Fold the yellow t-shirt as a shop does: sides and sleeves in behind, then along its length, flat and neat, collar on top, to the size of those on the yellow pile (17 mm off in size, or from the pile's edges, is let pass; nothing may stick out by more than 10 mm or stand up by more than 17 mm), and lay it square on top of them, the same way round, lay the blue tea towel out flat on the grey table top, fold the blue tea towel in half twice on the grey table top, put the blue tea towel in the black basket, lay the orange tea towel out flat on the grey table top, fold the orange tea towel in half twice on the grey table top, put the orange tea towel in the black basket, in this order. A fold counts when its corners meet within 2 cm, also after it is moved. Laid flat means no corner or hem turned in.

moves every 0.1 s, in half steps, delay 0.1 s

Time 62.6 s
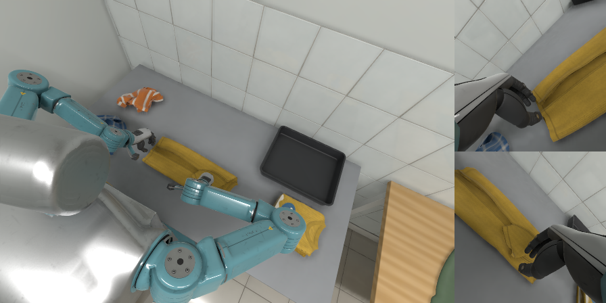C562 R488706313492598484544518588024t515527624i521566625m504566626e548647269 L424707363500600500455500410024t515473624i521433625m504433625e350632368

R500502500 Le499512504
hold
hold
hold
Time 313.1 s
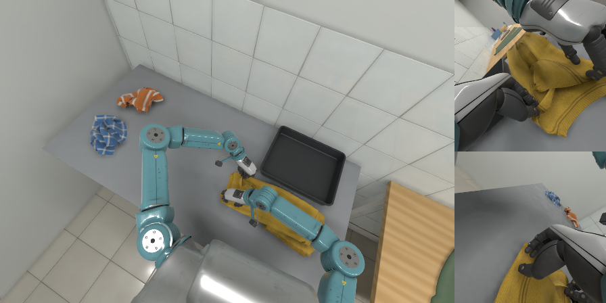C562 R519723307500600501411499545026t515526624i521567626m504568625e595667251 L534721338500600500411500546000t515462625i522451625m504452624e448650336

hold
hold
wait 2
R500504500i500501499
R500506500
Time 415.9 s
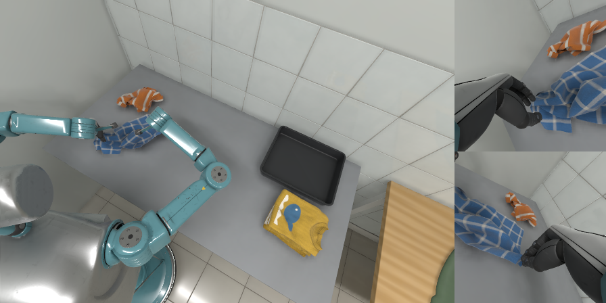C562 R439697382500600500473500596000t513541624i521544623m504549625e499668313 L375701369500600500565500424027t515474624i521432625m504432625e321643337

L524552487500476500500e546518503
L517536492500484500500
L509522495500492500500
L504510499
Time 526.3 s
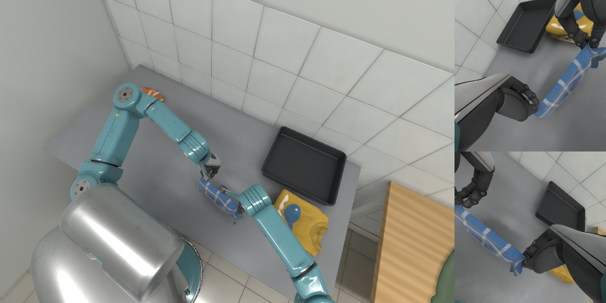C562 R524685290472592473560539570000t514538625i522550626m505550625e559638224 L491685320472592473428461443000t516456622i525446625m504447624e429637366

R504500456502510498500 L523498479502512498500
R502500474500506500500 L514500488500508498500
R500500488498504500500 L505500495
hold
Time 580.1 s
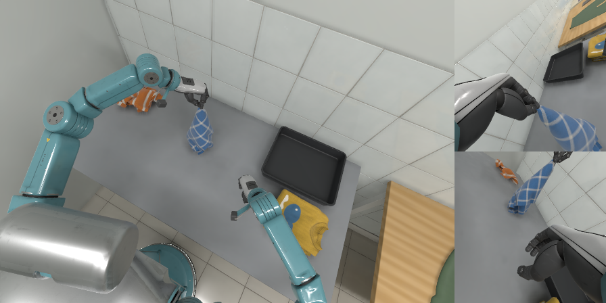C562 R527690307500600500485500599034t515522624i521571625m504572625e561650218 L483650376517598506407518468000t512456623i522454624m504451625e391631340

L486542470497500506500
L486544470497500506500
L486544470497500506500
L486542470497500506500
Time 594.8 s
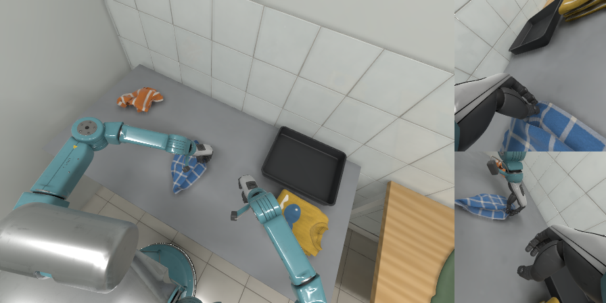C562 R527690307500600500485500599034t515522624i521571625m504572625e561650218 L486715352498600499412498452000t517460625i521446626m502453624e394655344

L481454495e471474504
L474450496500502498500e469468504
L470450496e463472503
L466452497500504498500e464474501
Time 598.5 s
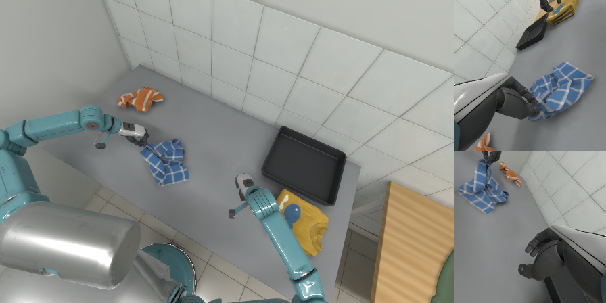C562 R523690309500600500480500598029t515525624i521569625m504570625e561651221 L420697361500600500405500468000t517460625i521446626m502454624e330654328

R437516531498476500500
R432516534498474500500
R431518532500474500500
R431518530500474500500e483500562
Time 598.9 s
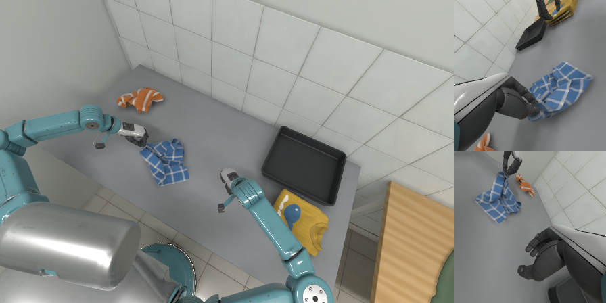C562 R510693316501600499463502593032t515523624i521571625m504570625e560651232 L419697361500600500405500469000t517460625i521446626m502454624e330654328

R433518532500474500500e481498562
R433520532500472500500e476504563
R435522533500472502500e475510561
R435520531500472502500
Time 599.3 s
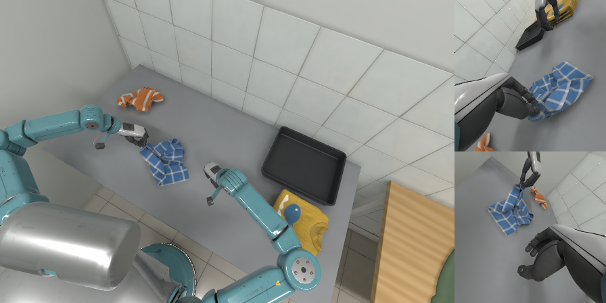C562 R495698323501600498445502583032t515523624i521571625m504570625e555652246 L420697361500600500405500469000t517460625i521446626m502454624e330654328

R435522531500472500500
R435522531500470500500
R435522531500470500500
R435524531500468500500
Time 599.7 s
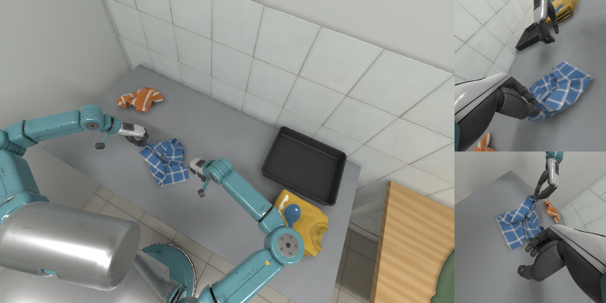C562 R483702328501600498430502571032t515523624i521571625m504570625e548654260 L420697360500600500405500469000t517460625i521446626m502454624e330654328

R439526531500468498500
R443530528500470500500
R448534525500472500500e455520542
R459542518500480500500
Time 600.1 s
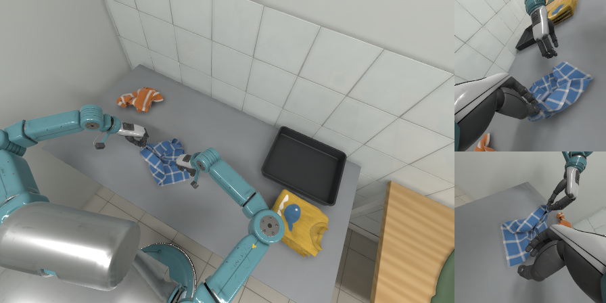C562 R468708335502600498414503551032t515523624i521571625m504570625e538659272 L419697360500600500405500469000t517460625i521446626m502454624e330654328

R472544514500490500500
R482534510502496500500
R491520505502498500500
R496508501
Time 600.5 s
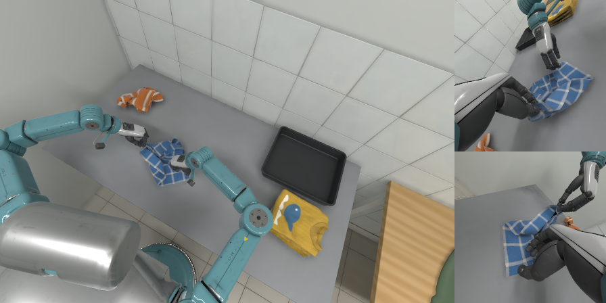C562 R463716338502600498410503544032t515523624i521571625m504570625e532664277 L420697360500600500405500469000t517460625i521446626m502454624e330654328

hold
R500500500
hold
R500502500
R501514496
R499526492
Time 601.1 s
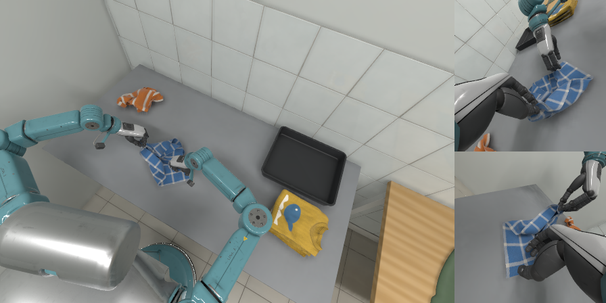C562 R463717338502600498410503544032t515523624i521571625m504570625e531665277 L420697360500600500405500469000t517460625i521446626m502454624e330654328

R499532490
R499530490
R501518494
R500508498
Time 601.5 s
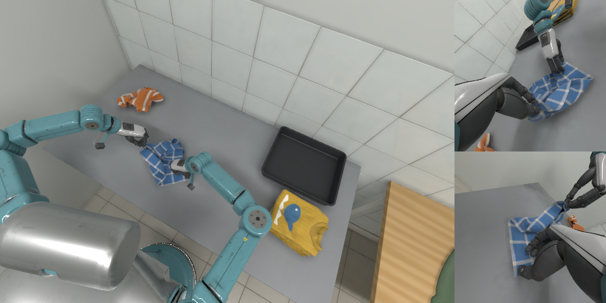C562 R462723336502600498410503544032t515523624i521571625m504570625e532668276 L420697360500600500405500469000t517460625i521446626m502454624e330654328

hold
R500500500
hold
Rm500501500
R500502500
R500506500
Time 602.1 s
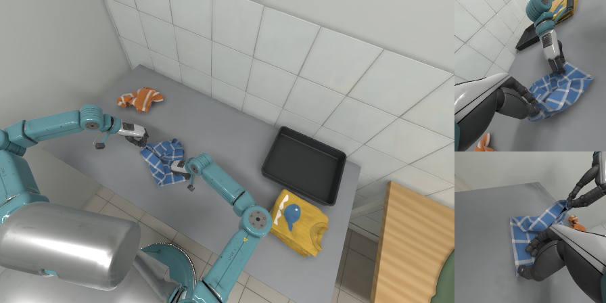C562 R462724336502600498410503544033t515523624i521571625m504571625e532669276 L420697360500600500405500469000t517460625i521446626m502454624e330654328

R500508500
R500510500
hold
Rm500501501
R502508498i500502501
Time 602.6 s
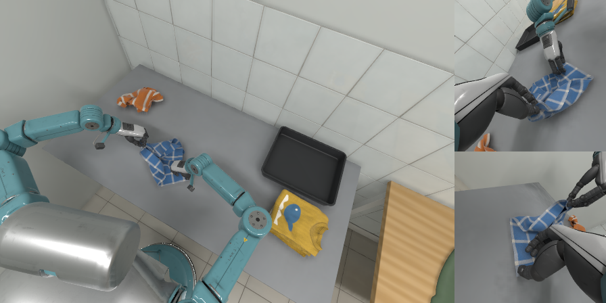C562 R462724336502600499410502544032t515523624i521569625m504570625e532669276 L419697360500600500405500469000t517460625i521446626m502454624e330654328

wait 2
Rt500502501i500498501m500498501
R500508500t500504500i500496500m500496500
Rt500505500i500495500m500495500
R500510500t500505500i500494500m500495500
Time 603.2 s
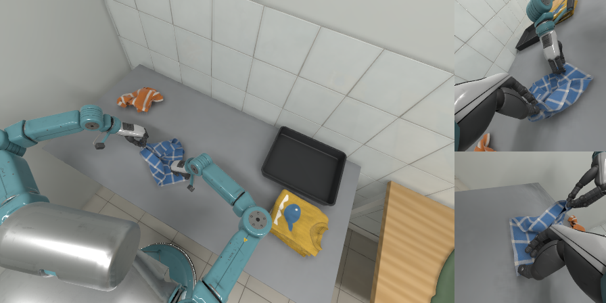C562 R462724336501600499410502544029t515524625i521568626m504569625e532669276 L419697360500600500405500469000t517460625i521446626m502454624e330654328

R500508500t500504500i500495500m500496500
R500508500t500504500i500495500m500496500
R500508500t500504500i500494500m500495500
R500508500t500504500i500495500
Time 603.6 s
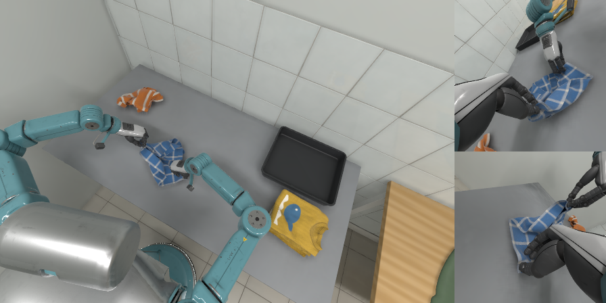C562 R461724337502600499410502544017t515530624i521561625m504562625e532669276 L419697360500600500405500469000t517460625i521446626m502454624e330654328

R500508500500500498500t500505500i500495500m500496500
R498508502t500505500i500495500m500495500
Rt500505500i500495500
R498508500t500505500i500495500m500495500
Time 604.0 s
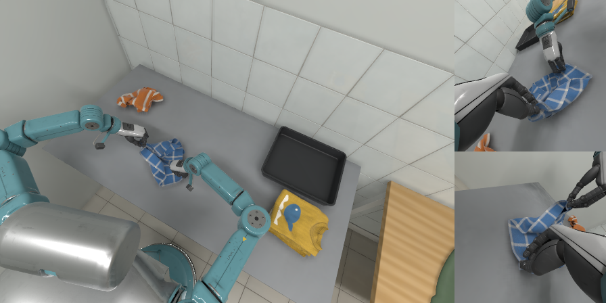C562 R461724337502600499410502544006t515535625i521555626m504557625e531669276 L419697360500600500405500469000t517460625i521446626m502454624e330654328

Rt500506500i500495500m500495500
R500508500t500506500i500494499m500495500
Rt500507500m500495500
Rt500503499m500495500
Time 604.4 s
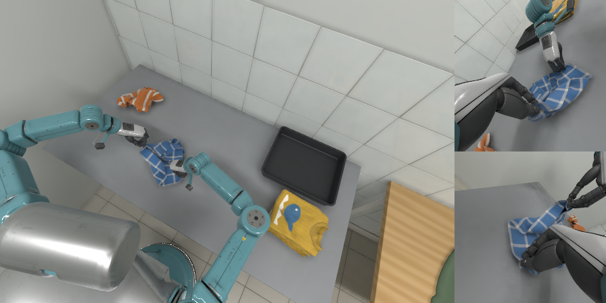C562 R461724337502600499410502544000t515538626i521551626m504551625e531669277 L420697360500600500405500469000t517460625i521446626m502454624e330654328

Rt500510497i499493498m500498499
Rt502521492i498486494m501495497
Rt503531486i497480490m501493495
Rt504533484i498478489m501492495
Rt504532485
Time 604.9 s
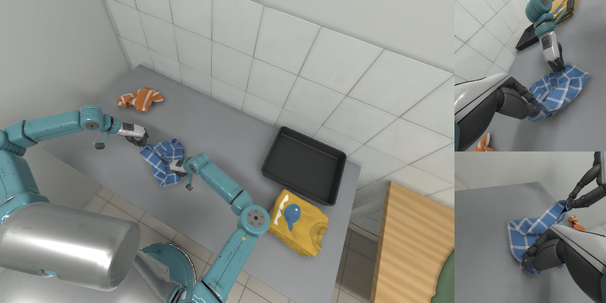C562 R461724337503600499410503544000t514539625i520550626m505548624e531669277 L419697360500600500405500469000t517460625i521446626m502454624e330654328

Ri497482491
hold
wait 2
R502492498
R505482497
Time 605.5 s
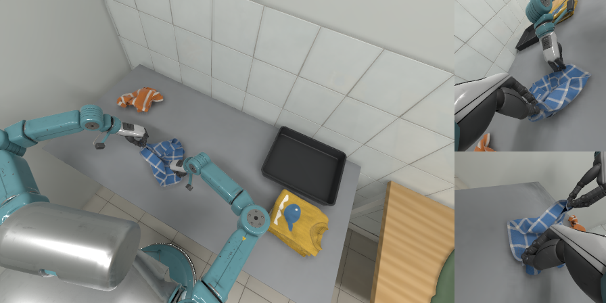C562 R461724337503600499410503544000t514545624i522548625m505547624e531669277 L420697360500600500405500469000t517460625i521446626m502454624e330654328

R505470495
R507464495
R509466495
R507472497
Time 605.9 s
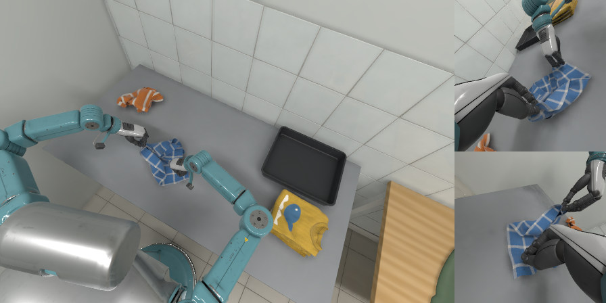C562 R462718336503600499410503544000t514545624i522548625m505547624e532667276 L420697360500600500405500469000t517460625i521446626m502454624e330654328

R502484498
Rt502506498i498497498m499501500
R500500500
Rt501504499i498497499m499501501
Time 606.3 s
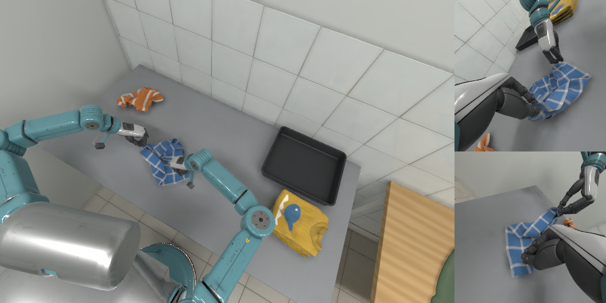C562 R463715336503600499410503544000t514544624i522550625m505548624e533665276 L419697360500600500405500469000t517460625i521446626m502454624e330654328

Rt502510496i499493497m499499500
Rt501503499i500497499m499501501
Rt501500499i501499499m499502501
Rm500502501
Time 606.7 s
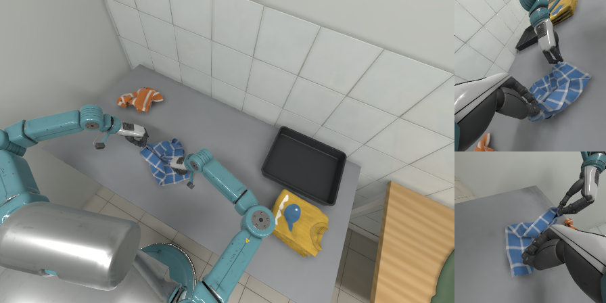C562 R463715336503600499410503544000t514544624i522551626m503549624e533665276 L420697360500600500405500469000t517460625i521446626m502454624e330654328

Rt500501499
hold
Rt500495500i500504501m499506501
Rt500484501i501515502m499514501
Rt500477501i500521501m500524502
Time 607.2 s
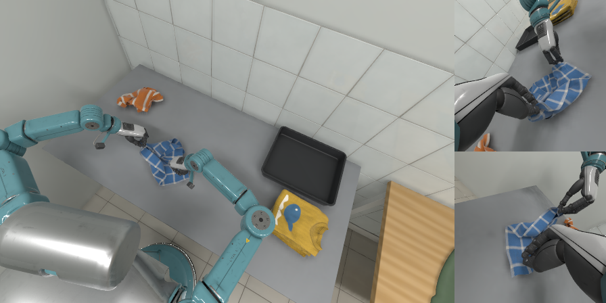C562 R463715336503600499410503544000t514541623i522553626m503553625e533665276 L420697360500600500405500469000t517460625i521446626m502454624e330654328

Rt500480501i500519500m501518500
Ri499511499m501511499
Rt501496500
hold
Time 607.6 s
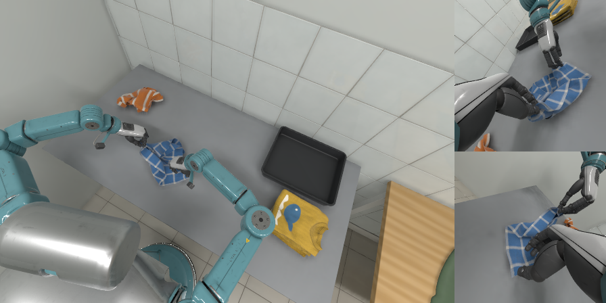C562 R463715336503600499410503544038t514520625i522574626m504573626e533665276 L420697360500600500405500469000t517460625i521446626m502454624e330654328

hold
Rt501501500i499499499
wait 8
R500502502500498500500
R497506504500496500500
R495510503500494500500
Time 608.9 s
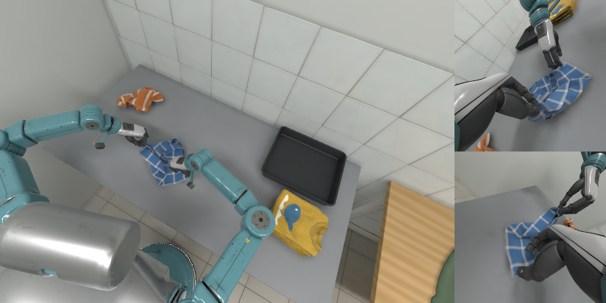C562 R463715336503600499410503544038t515520624i521573625m504574625e533665276 L420697360500600500405500469000t517460625i521446626m502454624e330654328

R495510505500494500500
R495510505500494502500
R495510505500492502500
R495510503
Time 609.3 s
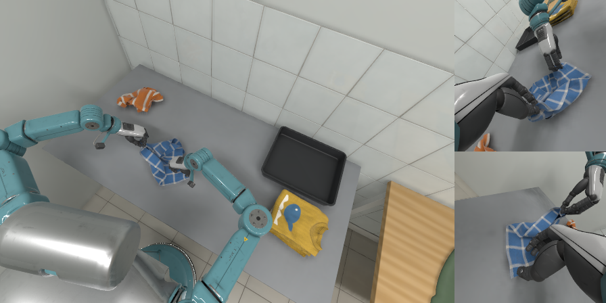C562 R462717337502600499408502540038t515520624i521573625m504574625e531667277 L419697360500600500405500469000t517460625i521446626m502454624e330654328

R497508504500496500500
hold
hold
hold
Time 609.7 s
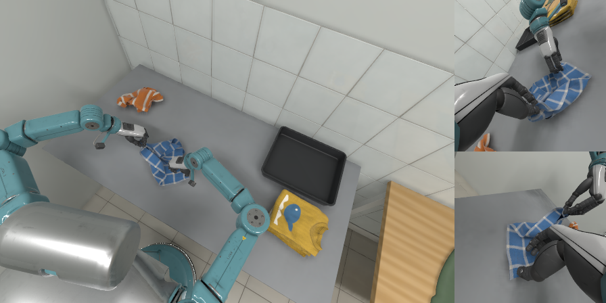C562 R461719338502600499407502537038t515520624i521573625m504574625e530668278 L420697360500600500405500469000t517460625i521446626m502454624e330654328

R500510500
R500518502
R500524502500498500500
R502522500
R500514498
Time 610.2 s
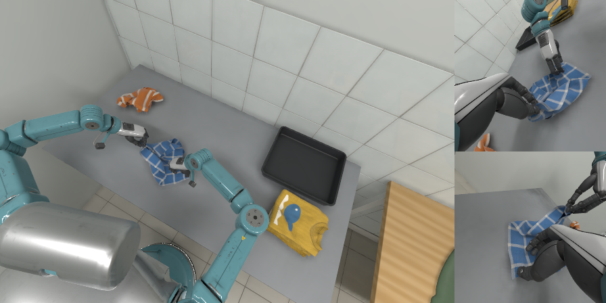C562 R461722338502600499407502536038t515520624i521573625m504574625e530670278 L420697360500600500405500469000t517460625i521446626m502454624e330654328

R500504500502500500500
hold
R500500500
hold
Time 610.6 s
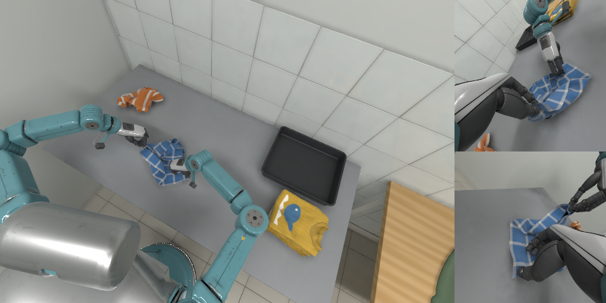C562 R461723338501600500407501536038t515520624i521573625m504574625e530671277 L420697360500600500405500469000t517460625i521446626m502454624e330654328

R500504500
R500506500
R500508500
R500508500m501500500
hold
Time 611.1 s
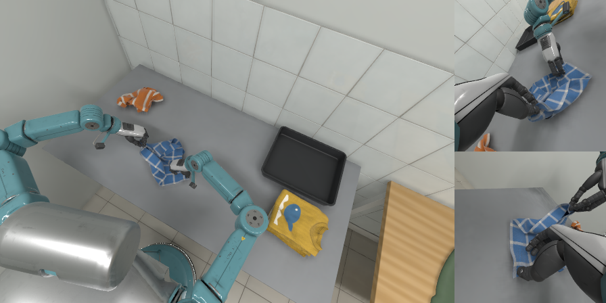C562 R461724338501600500407501536038t515520624i521573625m504573625e530671277 L419697360500600500405500469000t517460625i521446626m502454624e330654328

Ri500501501
Rm500500501
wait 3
Rt500505500i500495500m500495500
hold
Rt500505500i500495500m500495500
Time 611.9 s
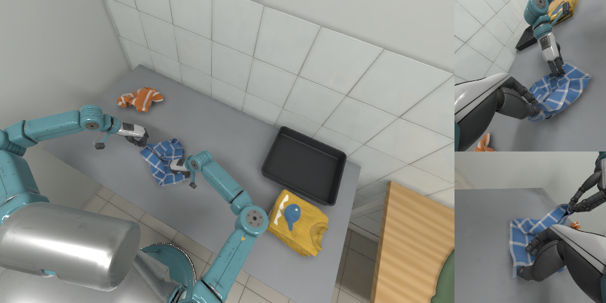C562 R461724338501600500407501536033t515522624i521571626m504571625e530672277 L419697360500600500405500469000t517460625i521446626m502454624e330654328

Rt500505500i500495500m500495500
Ri500495500m500495500
R500508498498500498500t500505500i500495500m500495500
Rt500505500i500495500m500495500
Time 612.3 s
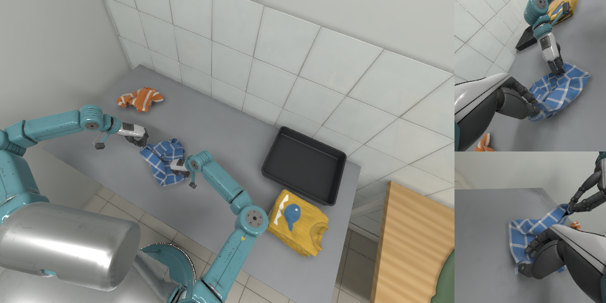C562 R461724338501600500407501536023t515527625i521565625m504564625e530672277 L419697360500600500405500469000t517460625i521446626m502454624e330654328

Rt500505500i500495500m500495500
Rt500505500i500495500m500495500
Rt500505500i500495500m500495500
R502508500t500505500i500495500m500495500
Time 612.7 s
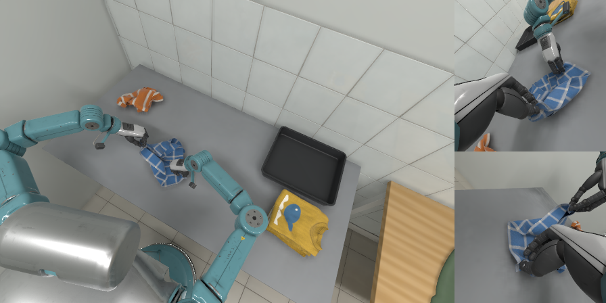C562 R461724338501600500407501536012t515532625i521559625m504559625e529671277 L419697360500600500405500469000t517460625i521446626m502454624e330654328

Rt500505500i500495500m500495500
Rt500506500i500495500m500495500
Rt500506500i500495500m500495500
Rt500506500i500494500m500495500
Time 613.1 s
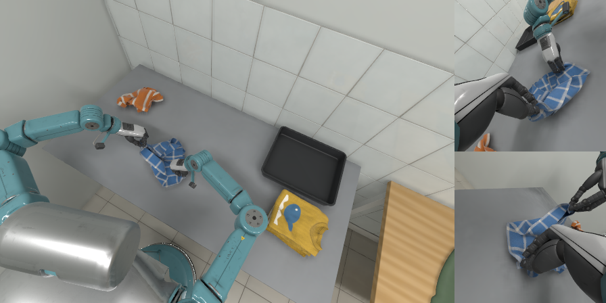C562 R461724338501600500407501536001t516537625i521553626m504553626e529671277 L419697360500600500405500469000t517460625i521446626m502454624e330654328

Rt500508499i500494498m500494499
R502508498t500506498i500496499m500498499
Rt500511496i499493497m500497498
Rt501515495i499491497m500497498
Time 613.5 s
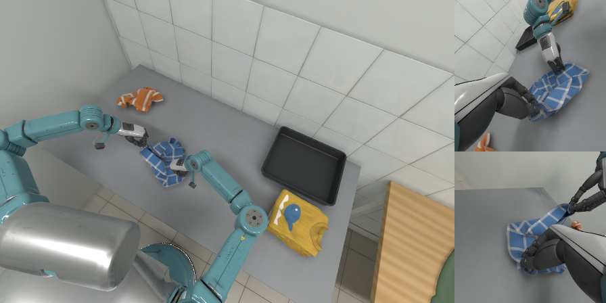C562 R461724338502600500407502536000t515538626i522552626m504549625e529671277 L419697360500600500405500469000t517460625i521446626m502454624e330654328

R500506500
hold
R500508500
hold
R498508500
hold
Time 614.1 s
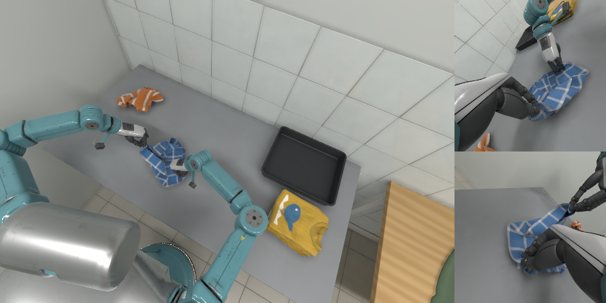C562 R461724338502600500407502536000t515539625i522551626m504549625e529671277 L420697360500600500405500469000t517460625i521446626m502454624e330654328

R498508502
hold
R498508500
R498508500
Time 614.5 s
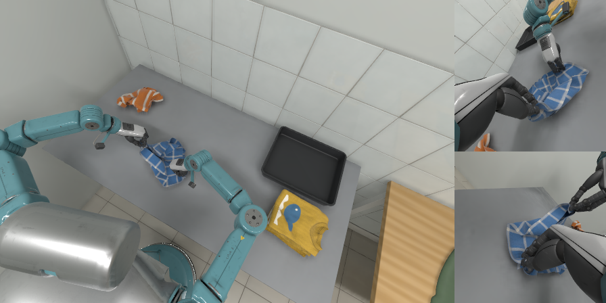C562 R461724338502600500407502536000t515539625i522551626m504549625e529671278 L420697360500600500405500469000t517460625i521446626m502454624e330654328

hold
R498506500
R498508500
R496508501
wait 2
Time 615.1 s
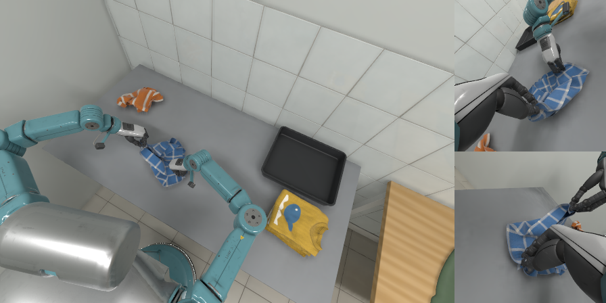C562 R460724338502600500407502536000t515539625i522551626m504549625e528671278 L420697360500600500405500469000t517460625i521446626m502454624e330654328

R498508500
hold
hold
R498508500
hold
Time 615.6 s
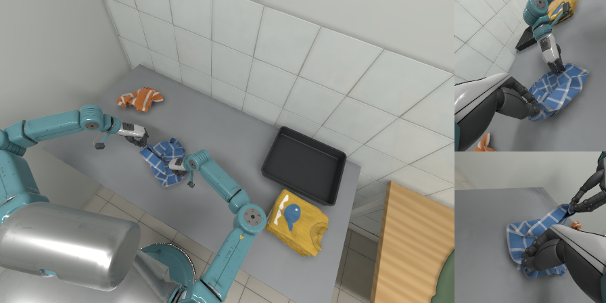C562 R460724338502600500407502536000t515539625i522551626m504549625e528671278 L420697360500600500405500469000t517460625i521446626m502454624e330654328

R500508500
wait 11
R500500500t502520493i498487495m501495498
Rt503525490i497484493m501493497
R500498500t503525490
R500494500t503525490m500493496
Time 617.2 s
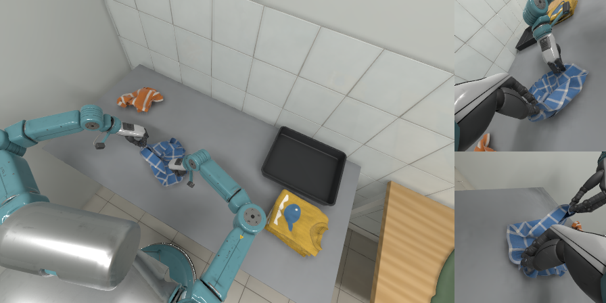C562 R459724338502600500407502536000t515540625i524550626m505549625e528671278 L420697360500600500405500469000t517460625i521446626m502454624e330654328

hold
Ri493489495
hold
Ri495487494
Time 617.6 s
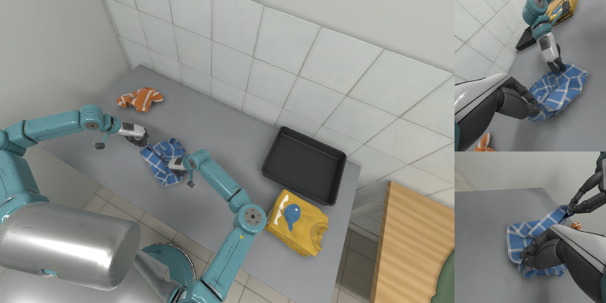C562 R459723338502600500407502536000t514542625i525548625m504549625e528671278 L420697360500600500405500469000t517460625i521446626m502454624e330654328

R500500500i499485493
Rt506522491
hold
Ri496486494
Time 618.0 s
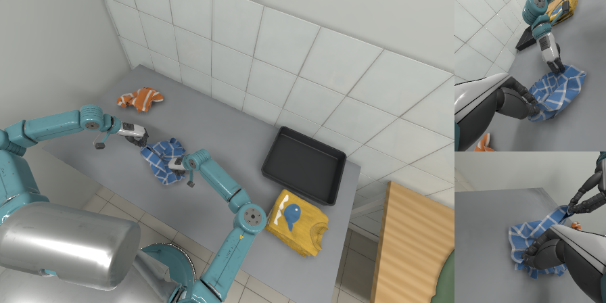C562 R459723338502600500407502536000t512544624i523548625m504549625e528671278 L420697360500600500405500469000t517460625i521446626m502454624e330654328

R502498500i495488495
R504494499500502500500 L502498502
R510488498500504500500i499486494 L502494502
R513482496502506502500i501485494 L503490505500500498500
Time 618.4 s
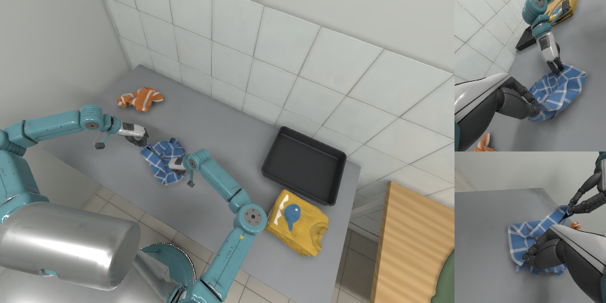C562 R460722338502600500407502536000t509544624i518549625m503551626e529671278 L420697361500600500405500469000t517460625i521446626m502454624e330654328

R517474494502508502500m502490495 L503488505
R523468495500512502500 L505484507500500498500
R529462496500514502500 L507480509500498498500
R533456495502514502500 L506476511503498496500
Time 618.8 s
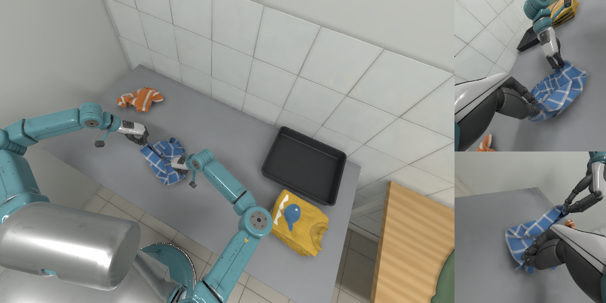C562 R463717337500600500409500542000t510544624i522546624m505552627e533668275 L420694362501600500405501468000t517460625i521446626m502454624e330654329

R537452493502514502500 L508474511
R539452496502516502500 L510474514500500498500
R541452498500516502500e528470476 L512474516501500496500
R541452498499516504500e526470474 L512472516
